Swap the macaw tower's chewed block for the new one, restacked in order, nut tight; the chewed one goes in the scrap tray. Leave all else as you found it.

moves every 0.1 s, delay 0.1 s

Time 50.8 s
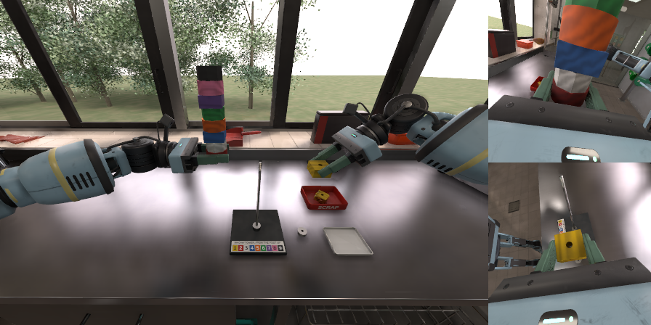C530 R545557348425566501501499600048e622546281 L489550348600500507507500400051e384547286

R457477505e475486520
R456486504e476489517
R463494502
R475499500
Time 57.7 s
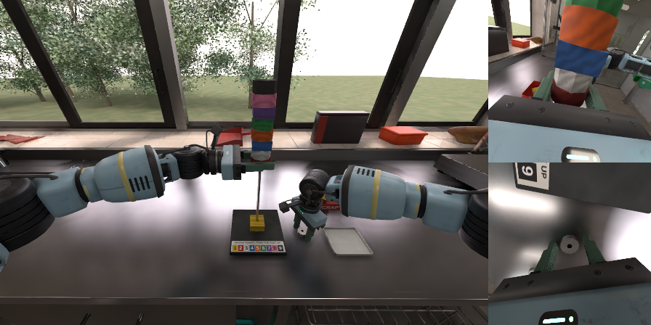C530 R549628346499600500461500592041e604554295 L517556350600499507507500400051e403551298

R500500500500500500467
hold
hold
R500488500500486500500 L500508500
R500474500500471500500 L500519500
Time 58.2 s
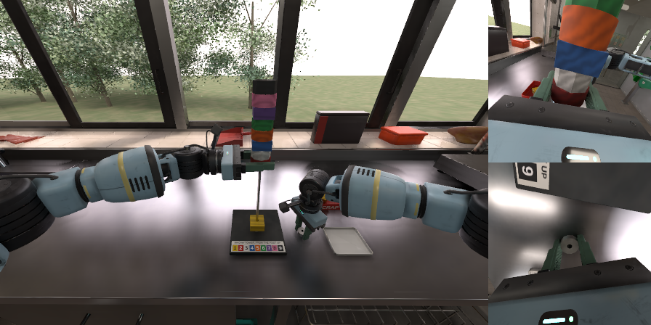C530 R549627346499600500459500591031e604553294 L517556350600499507507500400051e403552298

R499460500500467500500 L500529499
R499451500500467500500 L500535500
R500446501500467500500 L500539500e503524499
R500445500499467500500 L500542500e504525498
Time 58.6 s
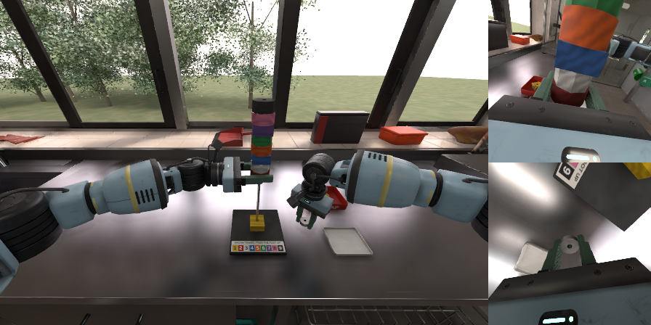C530 R549611346499600501424499565031e605547293 L517568350600500507507500400051e403559298

R500445500499466500500 L500543500e505526498
R499445500500466500500 L500542500e506526497
R499445500500466500500 L500542500e508526496
R500444501500467500500 L500541500e509525496
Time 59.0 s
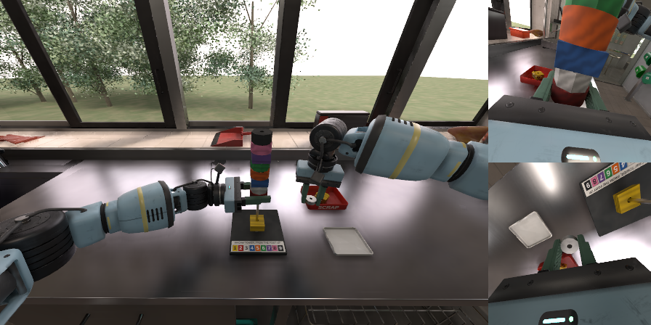C530 R549587346499600500402499518031e605537292 L517587350600500507507500400051e405571296

R500446501499467500500 L500540500e509523496
R499447500499466500500 L500536500e509521496
R493446501500466500500 L500526500e508515497
R485449501500469500500 L500520500e507511498
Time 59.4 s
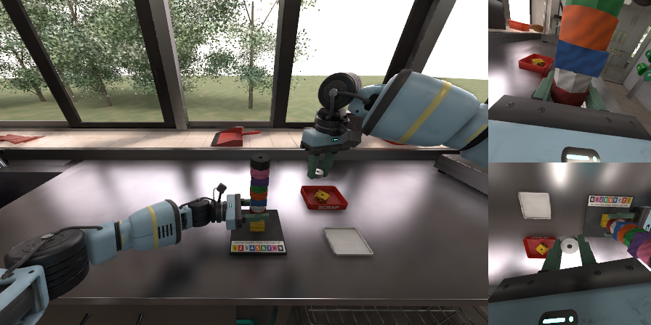C530 R548560346499600500408499461031e598524292 L517606350600500507507500400051e410583294

R472458502500481500500 L500515500e506508498
R459469503 L499511500e504505499
R450483503 L500506500
R447493503501500500500
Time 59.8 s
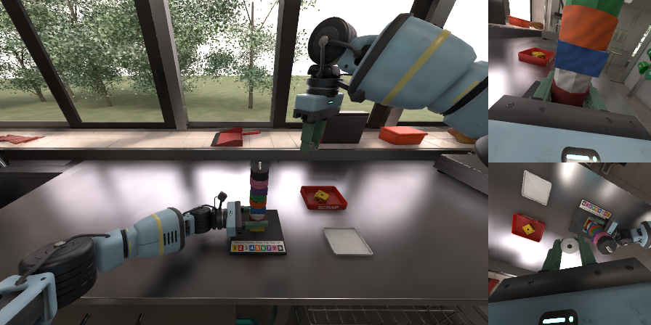C530 R534543347499600499419499441031e581517295 L517613350600500507507500400051e412586294

R448498504501500500500
R452501504
R465506503
R480510502
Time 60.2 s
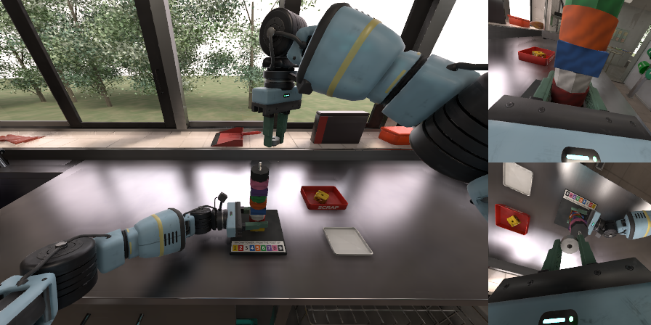C530 R512543349499600500419499441031e562516298 L517613350600500507507500400051e413586294

R493507501
hold
R500500500
hold
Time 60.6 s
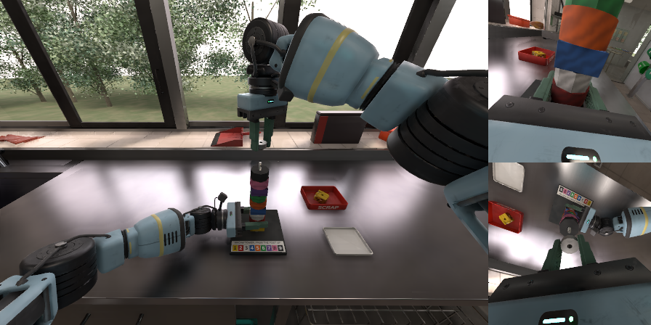C530 R509545349499600500419499441031e561517298 L517613350600500507507500400051e412586294

R500502500
R501510499
R502519499
R502521499 L500500500
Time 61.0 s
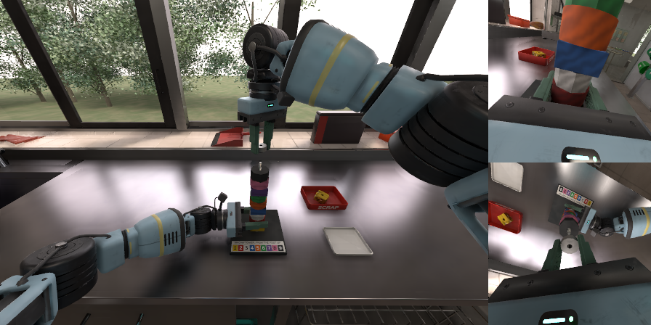C530 R509550349499600500419499441031e564520299 L517613350600500507507500400051e412586294

R500518500
R500515500e506504501
R500511499
R500505499
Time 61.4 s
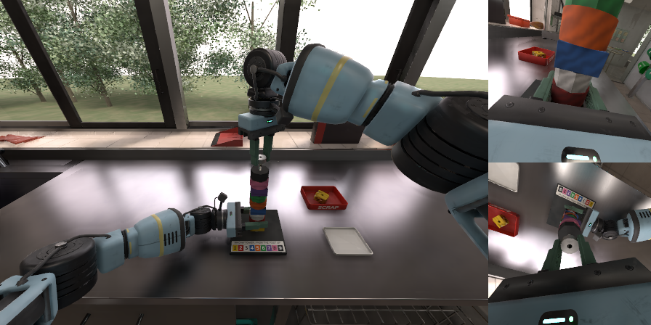C530 R509557349499600500419499441031e566522300 L517613350600500507507500400051e412586294

hold
hold
R500503500
R500506500
R500507500
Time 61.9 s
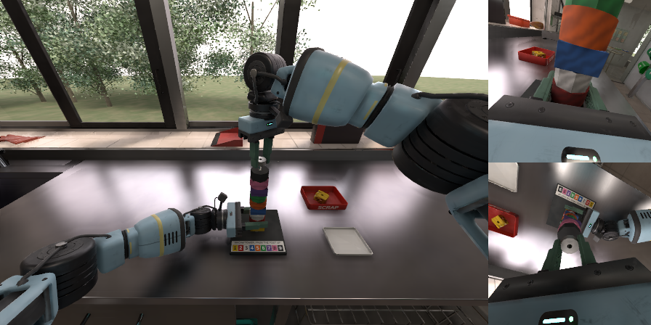C530 R509558349499600500419499441031e567523300 L517613350600500507507500400051e412586294

R500507500500504500500
R500504500500523500500
R500502500500543500500
R500502500500553500500
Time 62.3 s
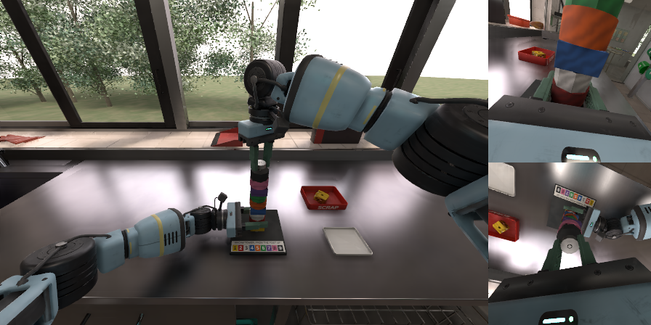C530 R509560349499600500408499462030e567523300 L517613350600500507507500400051e412586294

R500502500500555500500 L500500500500500500525
R500502500500556500500e501493497
R500502500500555499500 L500500500
R501502500500555499500
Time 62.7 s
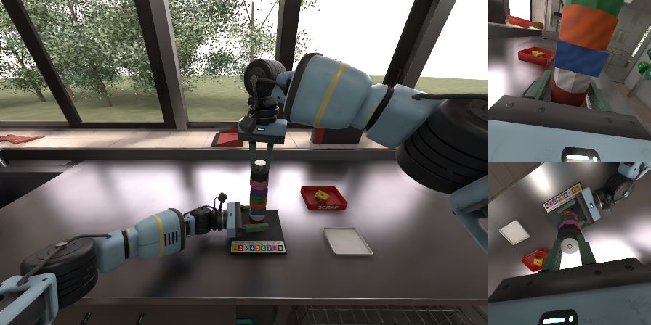C530 R509560349499600500409499542030e567521299 L517613350600500507507500400076e412586294

R501502500500555500500
R501502500500556500500
R501502500500556500500 L498500500
R501502500500555499500e498491496 L489500499e497500499
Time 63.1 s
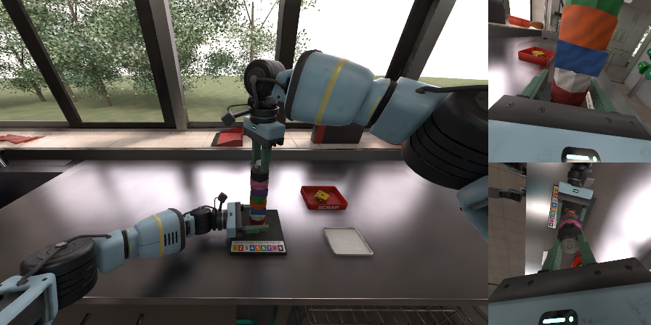C530 R509560349499600500471499596030e567519298 L517613350600500507507500400076e412586294

R501502499500555499500 L477500498e482498495
R501502499500555500500 L465499498e472496493
R501502499500556500500 L459500497500500500534e469496490
R501501499499556499500 L458491498e470490489
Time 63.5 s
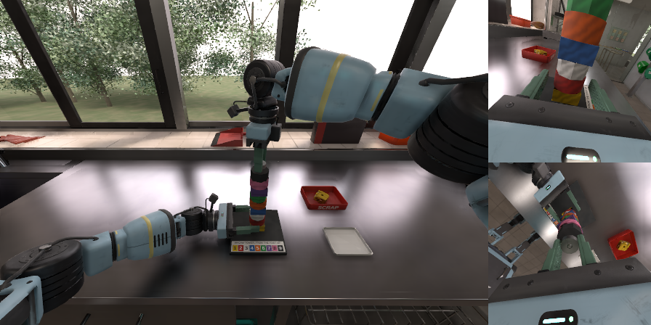C530 R509560349498600500551500586030e567515297 L505613349600500508508500400076e402584290

R501501499499555499500 L460488496
R501501499500555499500e496490495 L461483497
R501501499500555500500 L464480497
R501501499500555500500 L471481498
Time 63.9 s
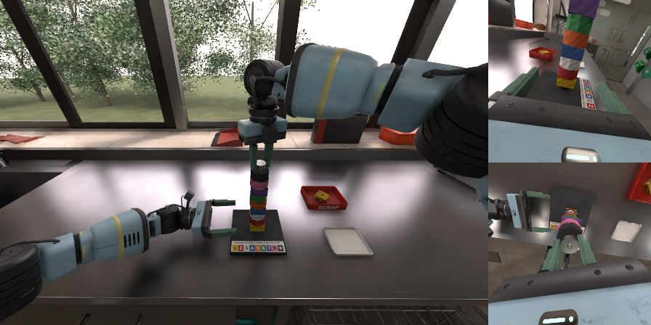C530 R509560349499600500595501530030e566513296 L490608348600500508508500400110e392580286

R501501500500555499500 L479486499
R501501500500555499500 L489492499
R501501500500555500500e495490494
R501501500500555500500
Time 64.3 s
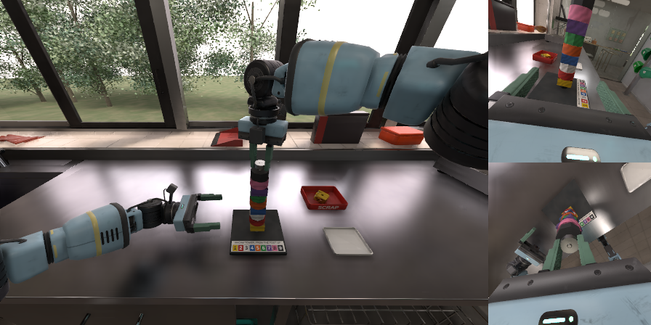C530 R509560349499600500586501449029e564509294 L480601347600500507507500400110e385575283

R501501500500555499500
R501501500500555499500
R501501499500551500500
R501501499500531500500
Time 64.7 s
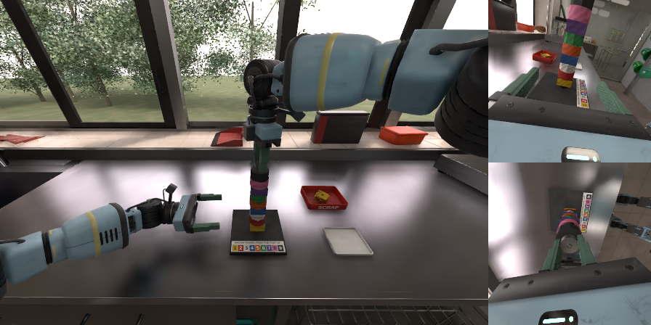C530 R509560349499600501510501400029e561504291 L480601347600500507507500400110e385575282

R501501499499511499512
hold
hold
hold
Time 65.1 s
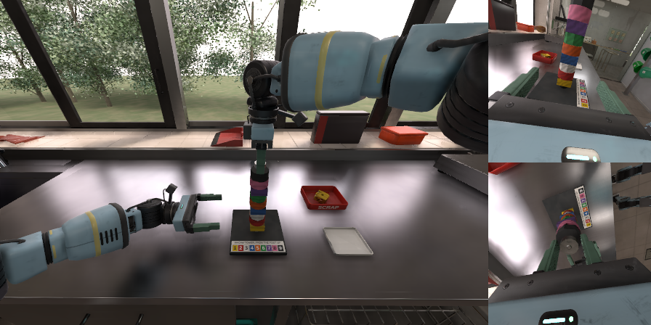C530 R509561348499600500491500400041e560504291 L480601347600500507507500400110e385575282

hold
hold
R500500500500477501509
R500499500500453501500
R501500501500446500500e504506504
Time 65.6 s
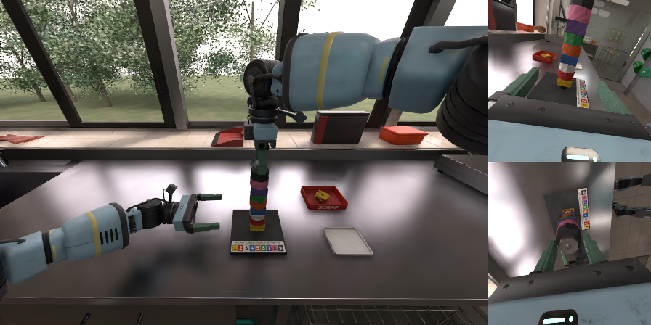C530 R509560348499600500526500403050e562506292 L480601347600500507507500400110e385575282

R500500501500446500500
R499500500500445500500
R500500500500445500500
R501501500500445500500
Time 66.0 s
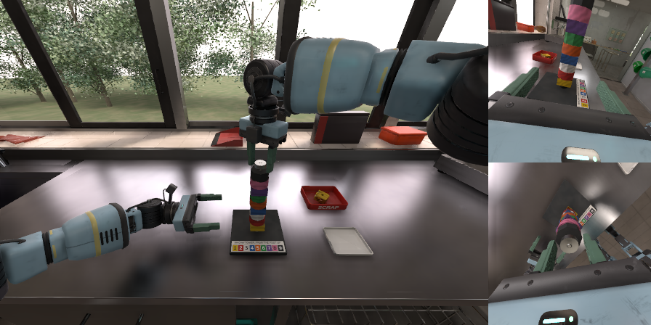C530 R509560348499600500589501455050e564509294 L480601347600500507507500400110e385576282

R500501500500446500500
R500500500500445500500
R500500500500445500500
R500500500500446500500e503505502
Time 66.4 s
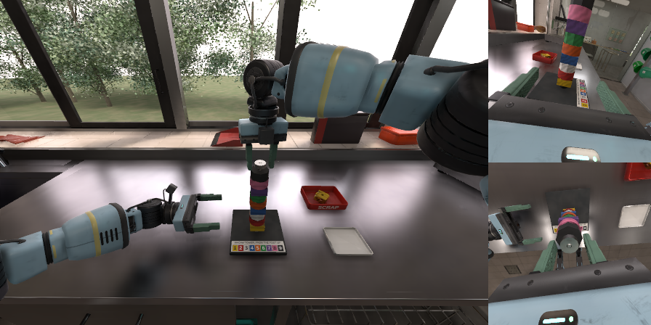C530 R510560348499600500597501525050e565512295 L480601347600500507507500400110e385575282

R500501500500446500500
R500500500499445500500
R500501500499445500500 L500501500499500500500
R500500500500445501500
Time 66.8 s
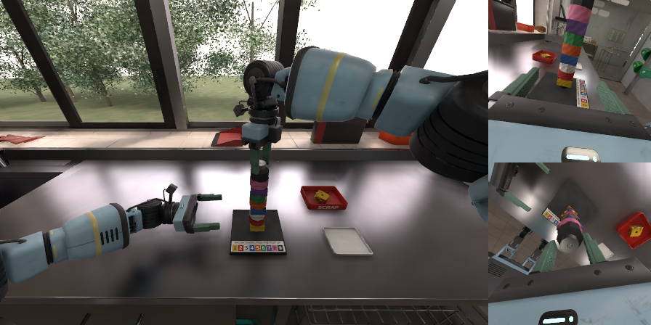C530 R509561349499600500546500589050e566516297 L480602347600500507507500400110e385576283

R500500500500445501500
R500500500500446500500e500504502
R500500500500446500500
R499500500500445500500
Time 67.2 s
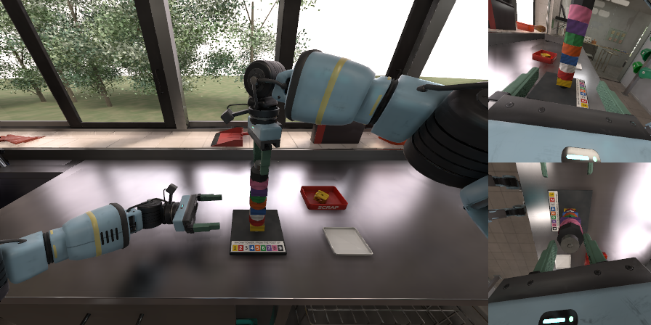C530 R509560349499600500466499594050e567519298 L480602347600500507507499400110e385576283

R500501500500445500500
R500500500500445500500
R500500500500445500500
R500500500500445500500
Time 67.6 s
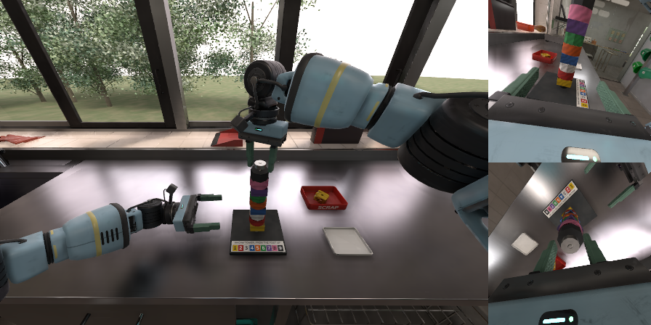C530 R509561349499600500407499537050e568522300 L480602347600500507507499400110e385576283

R500500500500446500500e500502501
R500501500500445499500
R500500500500449499460
R499499500500469500460
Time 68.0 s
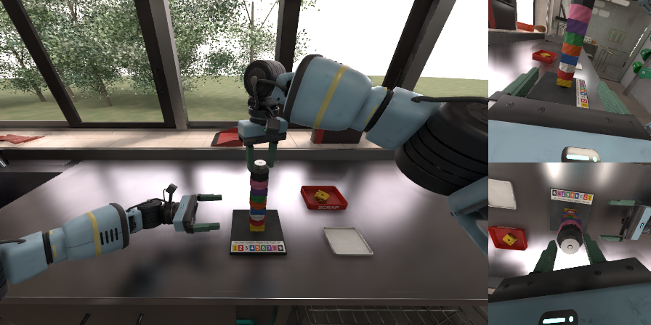C530 R509560348499600501410500456050e568523300 L480601347600500507507499400110e385576282

R500500500499489500460
R500500500500498500469 L500500500
R500500500500504500500
R500500500500524500500
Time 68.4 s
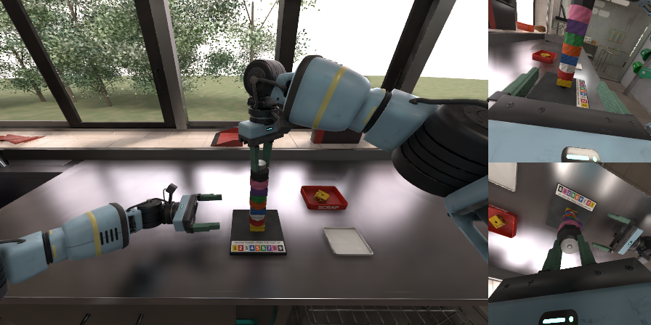C530 R509560348499600500419499441029e567524300 L480601347600500507507499400110e385575282

R500500500500544500500
R500500500500553500500
R500500500500555500500e500494498
R500500500500555500500
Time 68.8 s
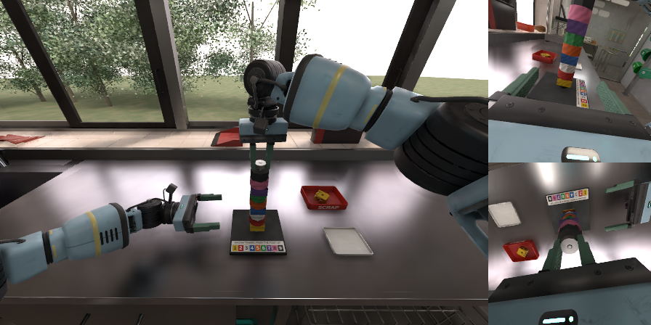C530 R509560348499600500400499502029e567523300 L480601347600500507507499400110e385575282

R500500500500555499500
R500500500500555499500
R501500500500555499500e499492497
R501500500500555499500
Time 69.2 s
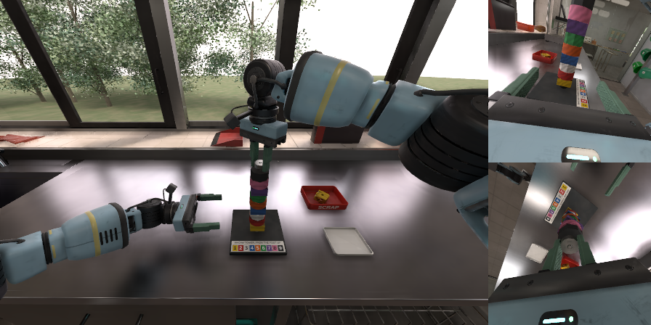C530 R509560348499600500443499582029e567520299 L480601347600500507507499400110e385575282

R501500500500555499500
R501500500500554499500
R501500500500555499500e498492496
R501500500500555499500
